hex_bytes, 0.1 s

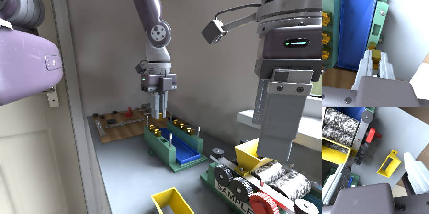R 146 93 203, 0 100 0, -44 0 -90, 94. L -7 160 468, -1 100 1, -85 0 -53, 13. Base. Camera 304, 0 28 96, 100 0 0

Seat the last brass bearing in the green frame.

80080080080080080000084F7F78B78077FE833FF8800800800
